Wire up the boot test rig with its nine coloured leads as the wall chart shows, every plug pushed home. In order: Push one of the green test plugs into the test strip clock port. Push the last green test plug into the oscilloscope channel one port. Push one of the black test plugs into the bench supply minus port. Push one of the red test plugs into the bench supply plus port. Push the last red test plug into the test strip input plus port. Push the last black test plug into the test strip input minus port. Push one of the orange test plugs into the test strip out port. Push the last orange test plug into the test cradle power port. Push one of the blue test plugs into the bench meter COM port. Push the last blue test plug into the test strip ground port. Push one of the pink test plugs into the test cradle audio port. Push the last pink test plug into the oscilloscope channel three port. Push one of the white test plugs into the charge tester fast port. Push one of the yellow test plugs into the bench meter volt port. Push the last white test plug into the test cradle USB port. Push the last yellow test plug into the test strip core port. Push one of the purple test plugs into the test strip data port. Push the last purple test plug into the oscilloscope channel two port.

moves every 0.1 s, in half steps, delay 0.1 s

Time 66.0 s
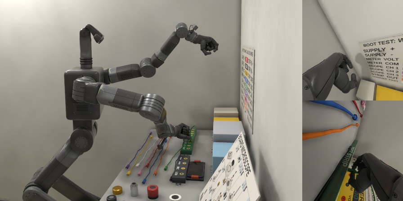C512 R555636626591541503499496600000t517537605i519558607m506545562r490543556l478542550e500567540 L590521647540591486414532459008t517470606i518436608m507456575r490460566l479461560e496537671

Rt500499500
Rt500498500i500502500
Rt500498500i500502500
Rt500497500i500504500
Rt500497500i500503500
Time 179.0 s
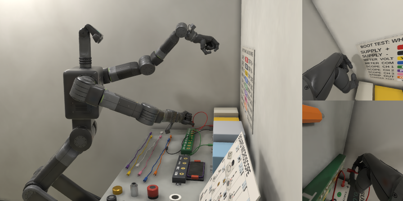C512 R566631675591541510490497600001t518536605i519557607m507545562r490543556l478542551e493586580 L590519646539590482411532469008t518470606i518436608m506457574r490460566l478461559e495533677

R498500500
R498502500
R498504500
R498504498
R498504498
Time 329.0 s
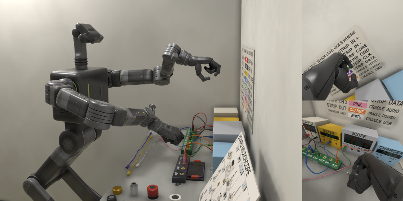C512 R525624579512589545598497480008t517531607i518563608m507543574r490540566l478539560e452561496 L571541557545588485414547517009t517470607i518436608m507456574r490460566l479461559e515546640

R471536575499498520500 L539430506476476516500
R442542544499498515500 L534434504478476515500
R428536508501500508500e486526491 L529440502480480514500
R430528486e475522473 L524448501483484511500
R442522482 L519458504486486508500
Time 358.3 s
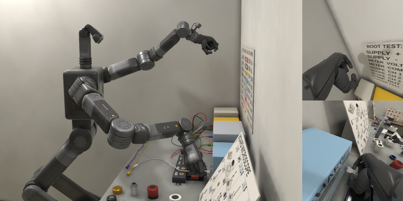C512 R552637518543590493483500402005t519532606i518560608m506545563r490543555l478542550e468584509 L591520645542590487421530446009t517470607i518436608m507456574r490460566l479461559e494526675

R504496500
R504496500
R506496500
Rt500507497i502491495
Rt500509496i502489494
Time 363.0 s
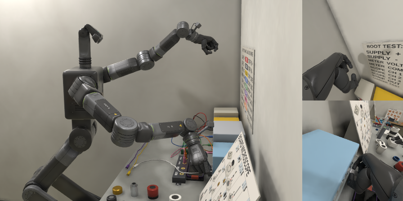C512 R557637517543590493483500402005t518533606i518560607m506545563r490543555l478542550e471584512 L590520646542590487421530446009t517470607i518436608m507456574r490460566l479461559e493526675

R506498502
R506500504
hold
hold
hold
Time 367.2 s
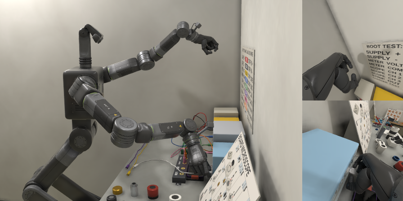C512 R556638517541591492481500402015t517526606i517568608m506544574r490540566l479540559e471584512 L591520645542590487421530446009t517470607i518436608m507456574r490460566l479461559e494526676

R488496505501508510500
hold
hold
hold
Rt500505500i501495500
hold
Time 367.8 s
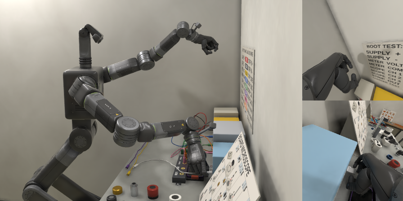C512 R554638518535593491476500403015t517526606i517568608m506544574r490540566l478539559e473584514 L591520645542590487421530446009t517470607i518436608m507456574r490460566l479461559e494526676

Ri500495500
Ri500495500
Rt500501500i500495500
Rt500502500i500501500
Rt500503500i500502500
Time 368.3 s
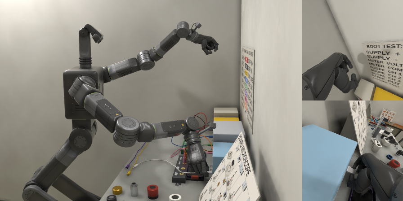C512 R554638518535593491476500403007t518531606i518561608m506544574r490540566l478539559e473584514 L591520645542590487421530446009t517470607i518436608m507456574r490460566l479461559e494526676

Rt500501499i501496498
Rt501507496i502489495m500500498r500500498l501501498
Rt502513493i503484492m500500497r500500497
Rt502515492i503485491m500500497l501500497
Rt502516492i503484491m500500497r500500497l500500498
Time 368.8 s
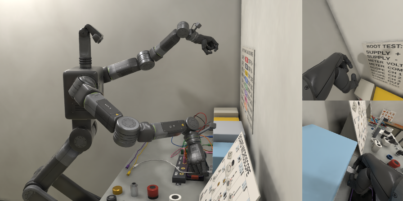C512 R554638518535593491476500403004t518533605i519560607m506544572r490540564l479540558e473584514 L591520645542590487421530446009t517470607i518436608m507456574r490460566l479461559e494526676

Rm500500497r500500497l500500498
Rm500500497r500500497l500500498
Rm500500497r500500497l501501498
hold
R502498500m500500497r500501497l500501498
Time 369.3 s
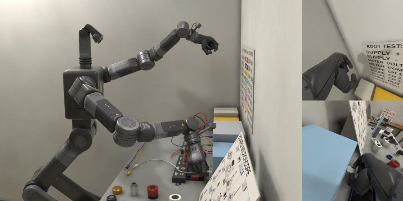C512 R554638518535593491476500403003t518534606i518560608m507544567r490540560l479540554e473584514 L591520645542590487421530446009t517470607i518436608m507456574r490460566l479461559e494526676

R504498500
R506496500
R508496500t502515492m500501498r499501498l500501498
R510494501
R512494501
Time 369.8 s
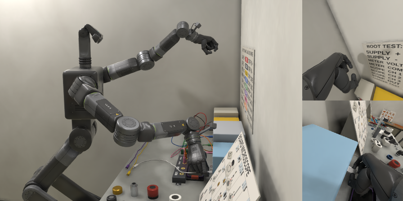C512 R554638518534594491476500403003t517534605i518560608m507544564r490541557l479541552e473584514 L590520645542590487421530446009t517470607i518436608m507456574r490460566l479461559e494526675

Rr500502499
R510496500
hold
R510494500
hold
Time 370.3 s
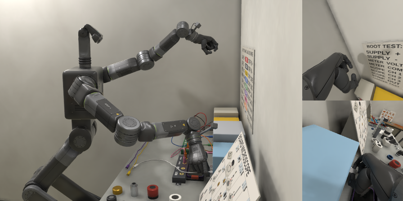C512 R555638517534594491476500403003t516534605i518560608m507545563r490543556l478542551e474585515 L590520645543590487421530446009t517470607i518436608m507456574r490460566l479461559e493526675

hold
R502496500
R496496502t503511495i502487493
R494496502t501504498i501495498
Rt499500500i500501500
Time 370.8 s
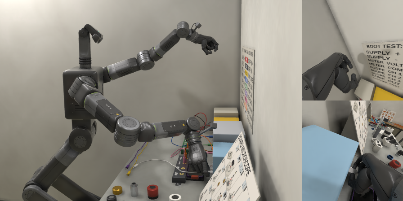C512 R555638518535593491476500403004t517534606i518560608m507545563r490543556l478542551e473585515 L591520645542590487421530446009t517470607i518436608m507456574r490460566l479461559e493526675

Rt499499500
Rt499498500i500501500
R498498500t499497501i500502500
Rt499494500i499506500m500500502r500499501l500499501
Rt500492500i499507499m500499506r500499502
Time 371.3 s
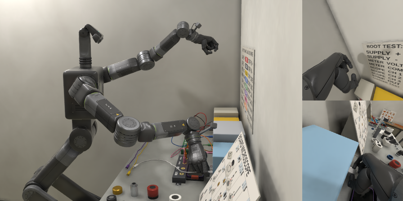C512 R555638517535593491476500403008t516531606i518563608m507545563r490543556l478542551e473585514 L591520645542590487421530446009t517470607i518436608m507456574r490460566l479461559e494526676

Rt501495500i499504499r500498506l501498505
Rt501499500i500501500m500500506r500499504l501499504
Rm500500506r500497505l501498504
Rr500498503l501498503
Rr500499503
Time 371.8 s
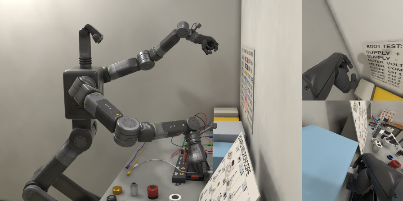C512 R555638517535593491476500403015t517525606i517568608m507544572r490540562l479539556e473585514 L591520645542590487421530446009t517470607i518436608m507456574r490460566l479461559e494526676

Rr500500502l500500502
hold
R498494502r500501502
R498480502502496494500l500501501e495488486
R496464502505490488500
R490452501507488484500
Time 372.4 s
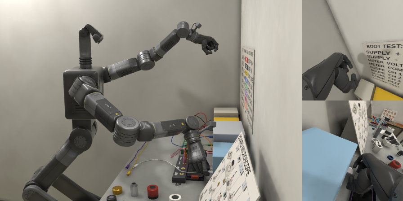C512 R555636518537592493478501402015t517526606i517568608m507544574r490540566l479539559e472584513 L591520645542590487421530446009t517470607i518436608m507456574r490460566l479461559e494526676

R482442505505488478500
R474432507503490472500
R470426508502492470500
R470420508503492474500
R472418509503490480500e464460462
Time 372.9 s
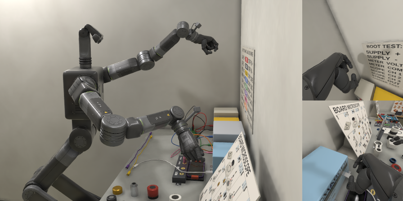C512 R550619519558582501489508401015t517526606i517568608m507544574r490540566l479539559e462578501 L590520645542590487421530446009t517470607i518436608m507456574r490460566l479461559e494526676

R478422505503490486500
R484434505504490490500
R490446503504492492500
R492460504502494496500
R494478504
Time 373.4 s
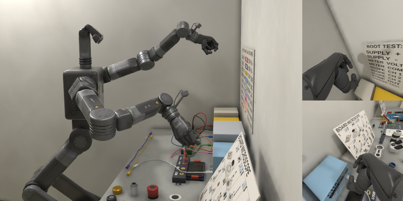C512 R546601520566575508498513401015t517526606i517568608m507544574r490540566l479539559e454569494 L591520645542590487421530446009t517470607i518436608m507456574r490460566l479461559e494526675

R496490502
R498496500500500498500
hold
R498498502
B500500499
B500498492
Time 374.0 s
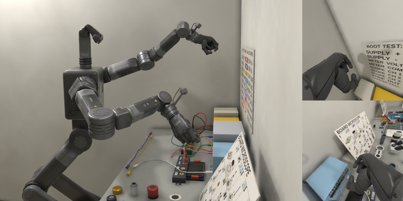C512 R546599520566574509499513401015t517526606i517568608m507544574r490540566l479539559e453568493 L591520645542590487421530446009t517470607i518436608m507456574r490460566l479461559e494526675

B500495477
B500492461
B500489447
B501487438
B501485432
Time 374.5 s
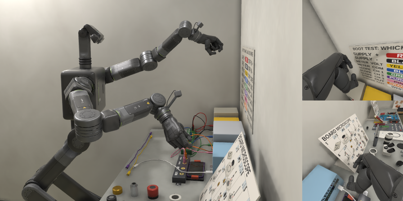C512 R534600504567574502489513401015t517526606i517568608m507544574r490540566l479539559e439568486 L592520623541590482416530455009t517470607i518436608m507456574r490460566l479461559e499526663

B500485430
B500486434
B500488441
B500490453
B500493467
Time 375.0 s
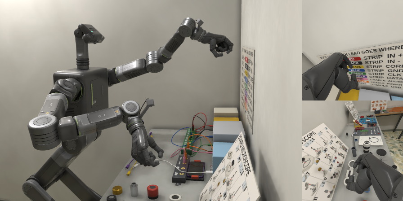C512 R502600469566574486465513407015t517526606i517568608m507544574r490540566l479539559e406568476 L587519571536590474407530477009t517470607i518436608m507456574r490460566l479461559e507526633

B500497484
hold
hold
hold
hold
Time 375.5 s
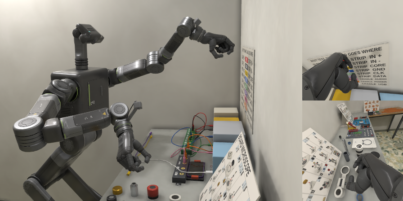C512 R493599463564574482460513409015t517526606i517568608m507544574r490540566l479539559e397569475 L584520559534590471406530482009t517470607i518436608m507456574r490460566l479461559e507526626

hold
hold
hold
hold
R502496506494494500500 L480514503498502501500i500501500
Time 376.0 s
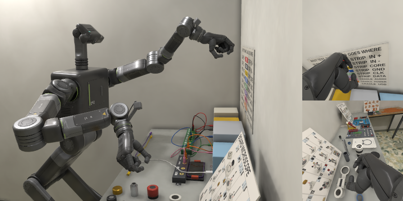C512 R493600462564574482460513409015t517526606i517568608m507544574r490540566l479539559e397568475 L584520559534590471406530483009t517470607i518436608m507456574r490460566l479461559e507526625

R504498509489486500500 L458532501497506503500
R507498512485478499500 L441550503498508505500
R509498514482474498500 L430556503496508506500
R509498514480474497500 L422564504497510508500
R510498515478472498500 L418568503497510508500e516564537
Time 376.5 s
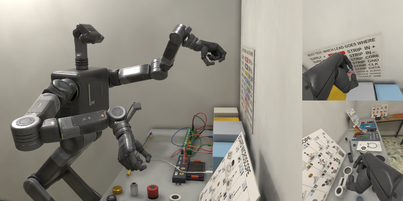C512 R495600464567572484473503404015t517526606i517568608m507544574r490540566l479539559e394568475 L573529558530590468405527486009t517470607i518437608m507456574r490460566l479461559e513538633

R511498517478470498500 L415570502497510508500e514544542
R510498515478470498500 L415570502497512508500e512528549
R510498515478470498500 L415570502497512508500e509530540
R510496515478470498500 L417572501497512510500e503544525
R513498517478470498500 L416572500497512510500e499552515
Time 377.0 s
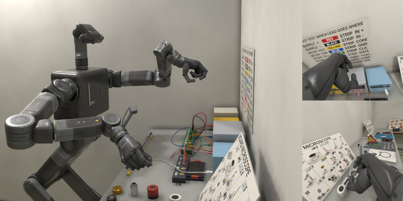C512 R498600468572568488499483401015t517526606i517568608m507544574r490540566l479539559e389566475 L551548558522590462403522495009t517470607i518437608m507456574r490460566l479461559e517550644

R512498515478470498500 L416570500497510508500e498554511
R510498515478470498500 L417570501497510508500e495554508
R510498515478470498500 L417568501495512508500e492554507
R509496514478472498500 L417568501497512508500
R512498515478470498500 L417572501497510508500
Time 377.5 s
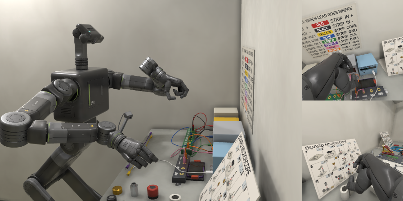C512 R501600472576565495526463411015t517526606i517568608m507544574r490540566l479539559e385564475 L528567557512589456401516504009t517470607i518437608m507456574r490460566l479461559e516565647

R512498515478470498500 L416568500497510508500
R512498515480470497500 L419566501497512508500
R512496515480470497500 L417568501497512508500e481548501
R512496515478470498500 L416570500496510506500e480548499
R512498515478470498500 L416570500496510506500e477550496
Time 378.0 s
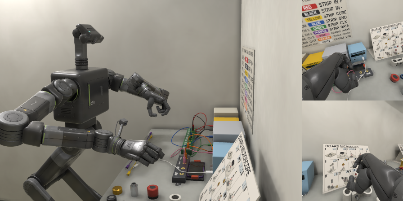C512 R505600476577564503547446430015t517526606i517568608m507544574r490540566l479539559e382563475 L505586557502588453401509514009t517470607i518437608m507456574r490460566l479461559e511579648

R512498515478470498500 L418568499497512508500e473552497
R513496517478470498500 L419568501497512508500e471552498
R513496517480472497500 L419570501496510506500e470550499
R511498513482476498500 L419570501494510507500e467550498
R511496511484478497500 L418570499497510508500e465548498
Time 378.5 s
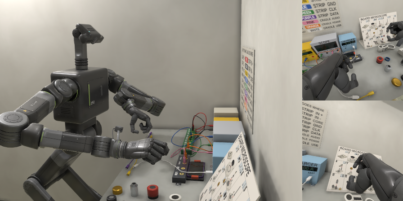C512 R508600480576564512562434458015t517526606i517568608m507544574r490540566l479539559e382564475 L483605556492586450403505523009t517470607i518437608m507456574r490460566l479461559e504593647

R509496512487482499500 L427576500500508506500e461550498
R505496509489486500500 L440580499503504503500e454554498
L461580498507498502500e459546494
L482574498511492500500e468530489
L501558497512490498500e479516489
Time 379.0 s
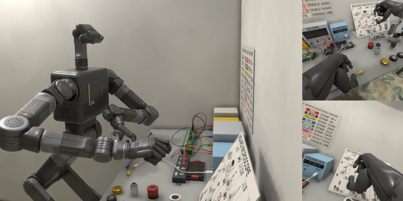C512 R510600481575565516566430475015t517526606i517568608m507544574r490540566l479539559e383568476 L465626555486586451404500527009t517470607i518437608m507456574r490460566l479461559e493606647

L508544499511490496500e485510489
L507524502
hold
L501498502
hold
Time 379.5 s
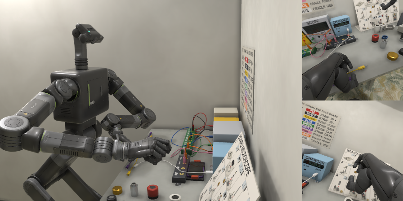C512 R510600481575565516566429475015t517526606i517568608m507544574r490540566l479539559e383568476 L466636555491590457402500521009t517470607i518437608m507456574r490460566l479461559e490609645

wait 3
L502498499
hold
L501498502
hold
hold
L505508490501500502500
L508518476501500504500
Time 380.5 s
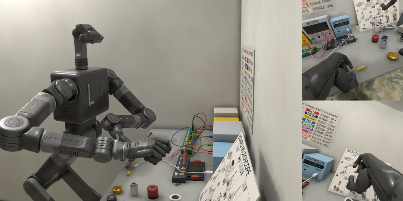C512 R510600481575565516566429475015t517526606i517568608m507544574r490540566l479539559e383568476 L466636555491590457402500521009t517470607i518437608m507456574r490460566l479461559e490609645

L510522469501502504500
L511524468500502504500
L511528472500502504500
L507530478e498500488
L503526490
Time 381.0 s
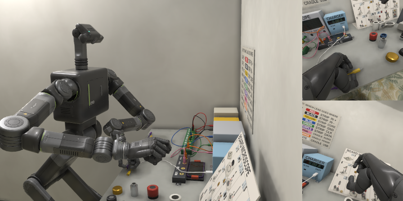C512 R510600481575565516566429475015t517526606i517568608m507544574r490540566l479539559e383568476 L469643547487590458403497522009t517470607i518437608m507456574r490460566l479461559e488610642

L502522499
hold
L499504503
L499502503
hold
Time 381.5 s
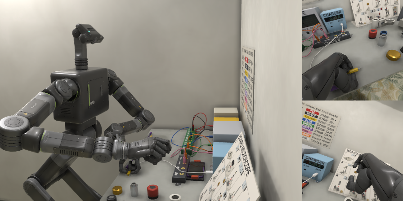C512 R510600481575565516566429475015t517526606i517568608m507544574r490540566l479539559e383568476 L469648545487590458403497523008t517470607i518437607m507456574r490460566l479461559e488610641

Li499499501
L499506503
L499508503
hold
L499510503t500497500i500501501
Lt500495500i500504501
hold
L497512503
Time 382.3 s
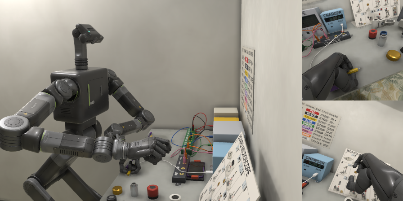C512 R510600481575565516566429475015t517526606i517568608m507544574r490540566l479539559e383568476 L469648545488590457403497523005t518467606i518439607m507456574r490460566l479461559e488610641

Li500504501
L497510503t499498500
Lt500500499i500501500
Lt500493496i501506497m500500498r500500498l500499498
L497512503t501487493i502511494m500500497r500500497l501500497
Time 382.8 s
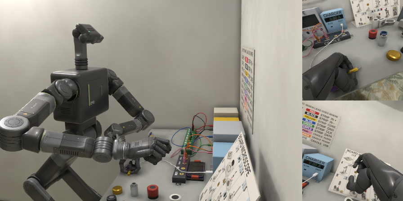C512 R510600481575565516566429475015t517526606i517568608m507544574r490540566l479539559e383568476 L470648545487590457403497523002t518466606i518442606m507456574r490460566l479461559e488610641

Lt501486492i502513493m500500497l501500497
Lt502486493m500500497r500500497l501499498
Lt501486493i501514494m500500497r500500497l501500498
Lm500500497l500500498
Li496514492m500500497r500500497l500500498
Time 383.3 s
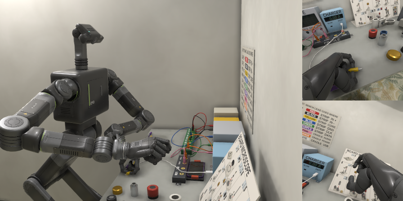C512 R510600481575565516566429475015t517526606i517568608m507544574r490540566l479539559e383568476 L469648545487590457403497523000t518463604i524442607m507456569r490460561l479460555e487610641

hold
Lt503487493m500500497r500499497l500499498
hold
L501492502m500500497r500499498l500499498
L500478504
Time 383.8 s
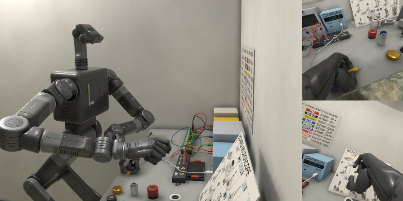C512 R510600481575565516566429475015t517526606i517568608m507544574r490540566l479539559e383568476 L469648545487590458403497523000t518463605i520443606m507456565r490459558l479460552e487610641

L500458506i502512493m500499498r500499499l500499499
L504440509t502492497i501508496r500499499l500499499e514484491
L514430514498494501500t501496499i501505498e519480495
L537430531494486502500t501495498r500499499e522484513
L558442551492478501500e524488540
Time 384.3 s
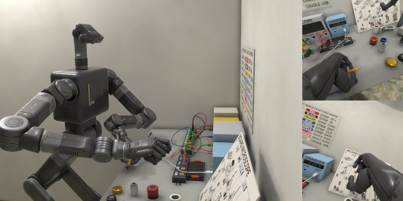C512 R510600481575565516566429475015t517526606i517568608m507544574r490540566l479539559e383568476 L471634547488589457402496520000t519464606i519443607m507455562r490458556l478458551e490608640

L573460564490472502500t501492496i501508496e521492561
L582474570488468502500t501490495i501509494e516496571
L584480571486466503500e512496577
L582480570487468501500t501492497i501507496e509494574
L582482570487468501500t501495498i501505497e506490573
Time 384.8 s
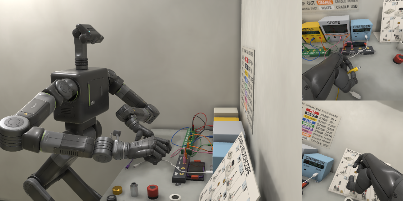C512 R510600481575565516566429475015t517526606i517568608m507544574r490540566l479539559e383568476 L493625564500584445400495493000t519464605i519443606m507455562r490457556l478458551e495605657

L584484569488466502500e502490568
L586486568490466502500e500488562
L588490567492464501500e499486554
L588496563494464500500e499488543
L592498562496464500500e500488534
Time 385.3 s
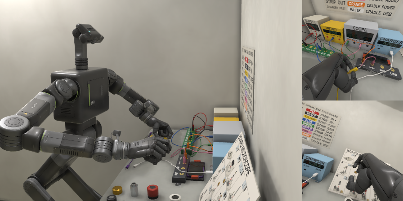C512 R510600481575565516566429475015t517526606i517568608m507544574r490540566l479539559e383568476 L516621582517578440408491463000t519464606i519442607m507455562r490457556l478458551e496602675

L593502559496462501500e501490525
L592504557498462501500e502490516
L592506557498462501500e504492509
L594506556498462501500e506492504
L594506556498462501500i501506497e507492497
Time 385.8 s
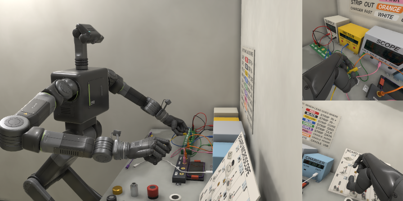C512 R510600481575565516566429475015t517526606i517568608m507544574r490540566l479539559e383568476 L542623597536577447426489434000t519464606i519442607m507455562r490457556l478458551e496599682

L593506554497462499500t501492497i502508496e510492492
L591506555498462501500t501490496i502509495e511492485
L582510548503464503500t501489495i502511494e513492474
L562520534510466509500t501488493i502513492e517494455
L541530517515470516500t502486492i503514491e519494442
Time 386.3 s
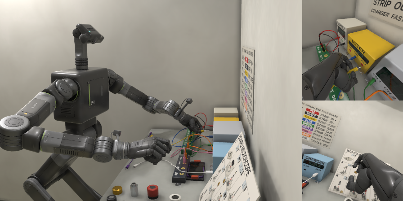C512 R510600481575565515566429475015t517526606i517568608m507544574r490540566l479539559e383568476 L567626611550578463453488413000t519464606i519443607m507455562r490457556l478458551e499597679

L523534504518476519500
L513534499520480520500t502487493
R499498503 L506530500518484519500i503513492
L506524500514486514500t501491496i502510494
L504518500511490511500t501494498i502507496
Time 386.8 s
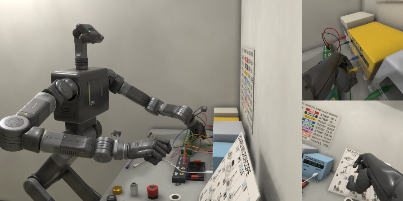C512 R510600481575565516566430475015t517526606i517568608m507544574r490540566l479539559e383568476 L572635613540590485472497404000t519463605i519443607m507455562r490457556l478458551e503596663

L502510499507494506500t500496499i501506497
L501504502503496503500
L499500503
hold
hold
hold
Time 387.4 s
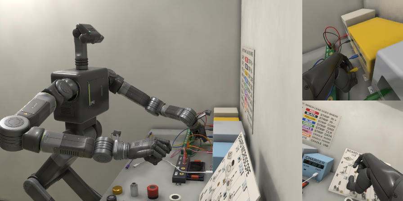C512 R510600481575565516566429475015t517526606i517568608m507544574r490540566l479539559e383568476 L572638613537593491477500403001t518465606i519443607m507455562r490457556l478458551e504595657

L502500499499502503500
L504500499500502504500
L506498500
L506496500
L506496500500500500500
L506498500
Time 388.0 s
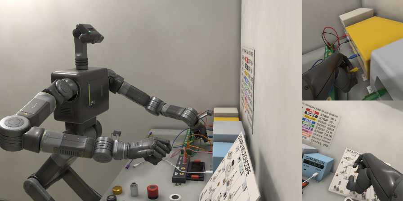C512 R510600481575565516566430475015t517526606i517568608m507544574r490540566l479539559e383568476 L573638612535593491476500403001t518465606i519443607m507455562r490457556l478458551e504594655

L506498500
L504498500
L503498501
hold
hold
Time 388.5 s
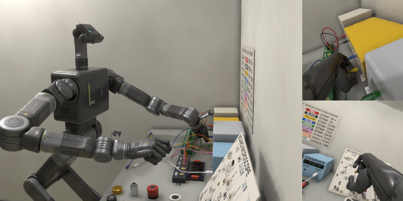C512 R510600481575565516566429475015t517526606i517568608m507544574r490540566l479539559e383568476 L575638612535593491476500403001t518465606i519443607m507455562r490457556l478458551e505593654

L504498500
L508498499
L510496498t502493496i502507496
L512496498t502491495i502509495
L514498497t502489495i502510494
